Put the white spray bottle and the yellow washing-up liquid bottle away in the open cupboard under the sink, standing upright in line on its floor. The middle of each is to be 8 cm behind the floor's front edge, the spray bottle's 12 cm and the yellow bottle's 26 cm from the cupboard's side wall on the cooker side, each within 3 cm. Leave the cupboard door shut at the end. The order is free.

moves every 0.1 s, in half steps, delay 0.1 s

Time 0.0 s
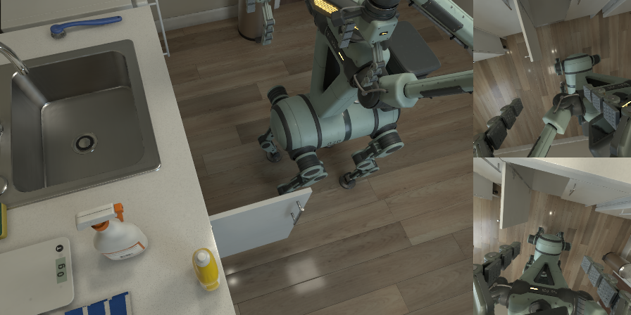C563 R513665438500600500471500596116e535628517 L570658399500600500471500596116e641638374

hold
L497504495499500502500
L492510486499498504500e499512480
L484522469497498511500e495526456
L473534451494496518500e500538446
L464544435493494522500e511548447
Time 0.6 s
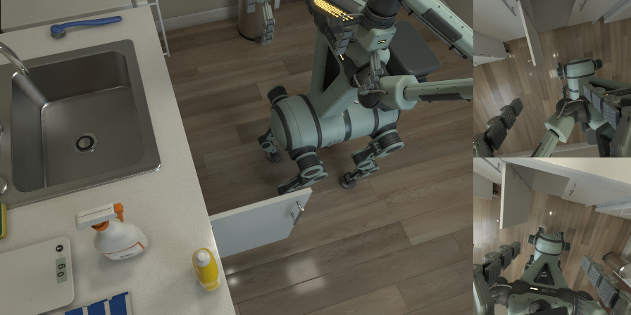C563 R513665438500600500471500596116e535628517 L567662394494600498470500595116e640641369

L458552426493494527500e522552457
L454556421491492529500e524560457
L453556417489492530500e517570448
L455556417489492530500e512578443
L455556417487492530500
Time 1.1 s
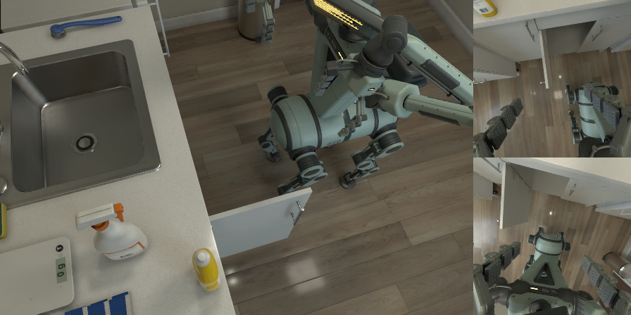C563 R513665438500600500471500596116e535628517 L554679370466593488462498593116e645661352

L453556417487492530500
L452554418487492528500
L454546427488494526500
L458536443489496521500e470600458
L459528453491496519500e489562482
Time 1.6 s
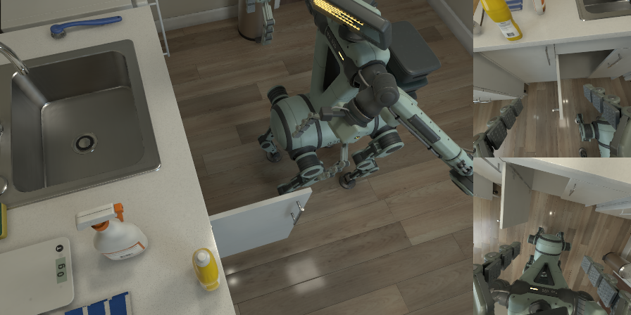C563 R513665438500600500471500596116e535628517 L542691351446581478458497591116e642686338

L454526452491496519500e524520506
L439528442488496524500e542490520
L423528435487496528500
L412522440487496530500
L406512448487498530500
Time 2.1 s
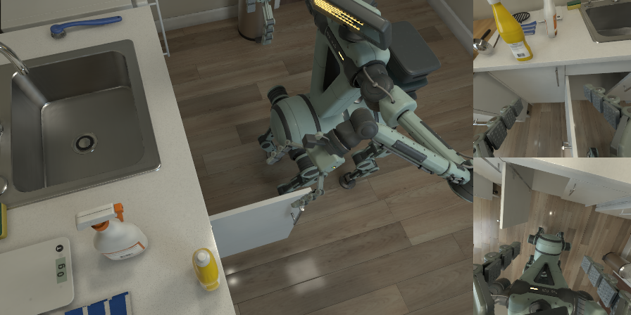C563 R513665438500600500471500596116e535628517 L522699335429562468456496590116e642694337

L400502458487500528500
L397496463488500524482
L396492467491500519500
L395490470491500515500e378584478
L395486472492500510500e374570492
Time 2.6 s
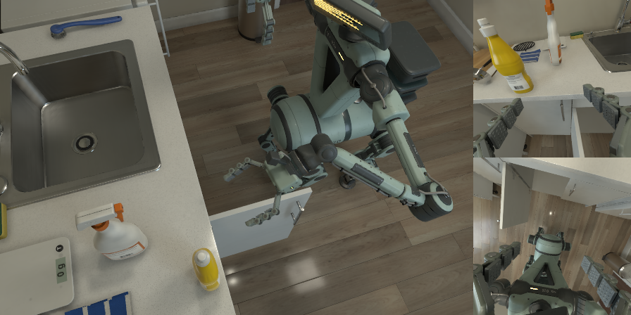C563 R513665438500600500471500596116e535629517 L493699325418544464458496591107e616712329

L396484474
L394484476497498503500
L397484479498498499500
L407482483498498494500
L426484486498498494500
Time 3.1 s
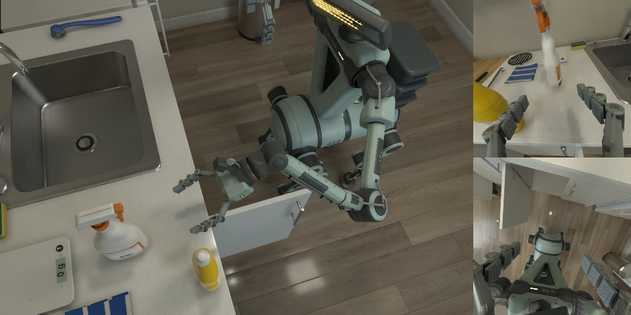C563 R513665438500600500471500596116e535628517 L465694319418544463458499591098e581720333

L450488490
L473494493499498498500
L490498494
hold
hold
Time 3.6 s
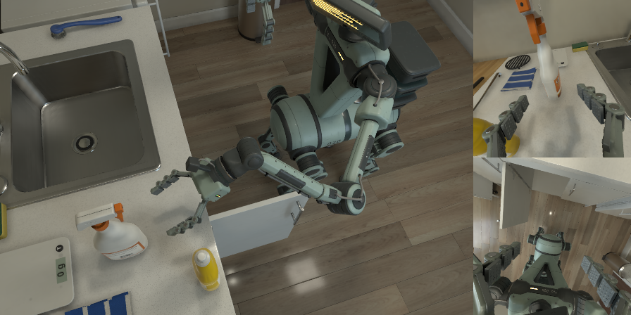C563 R513665438500600500471500596116e535628517 L457692318420545462457500590098e573717336

hold
hold
hold
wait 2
L490504494
L478508487
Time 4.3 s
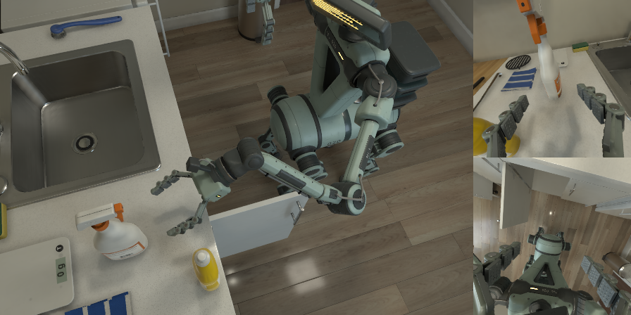C563 R513665438500600500471500596116e535628517 L456692317420545462457500590098e572718336

L457514478
L438518469
L426522463
L424522462e453476525
L426522463e455470526
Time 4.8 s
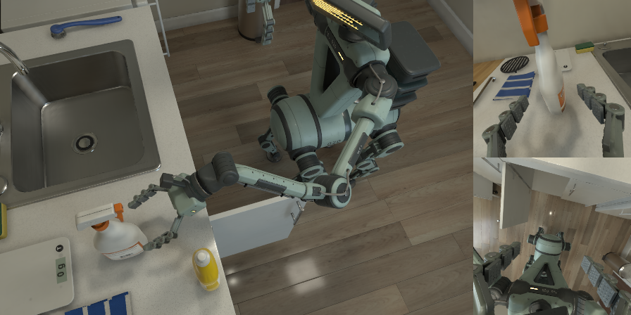C563 R513665438500600500471500596116e535628517 L442697309420546462457500590098e563716340

L435518465499500502460e455468526
L454514475499500502460e466478521
L476506486498500501460
L488502495498500501460
L496500499501500502460
